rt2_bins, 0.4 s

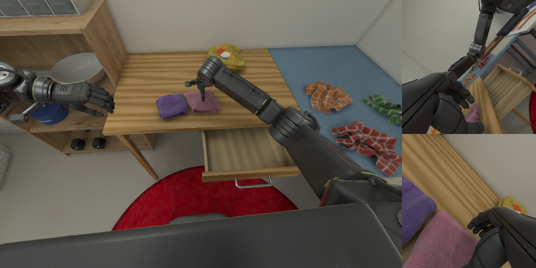R 648 -60 848, 0 0 -100, 100 8 0, 70, tips 12 -2 104, 18 80 105, 3 80 105, -10 81 102, -23 82 89. L 451 246 982, 8 -43 -90, 5 90 -43, 31, tips 13 -18 104, 18 -61 105, 3 -61 105, -11 -61 102, -23 -63 91. Base. Head -6 57. Camera 123 -5 1333, 54 -5 -84, -10 -100 0

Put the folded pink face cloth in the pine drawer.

0 128 127 110 128 128 132 34 128 128 128 128 128 128 128 128 128 128 128 128 128 128 128 128 128 128 128 128 128 159 128 128 128 128 128 128 128 128 128 128 128 128 128 128 128 128 128 128 128 128
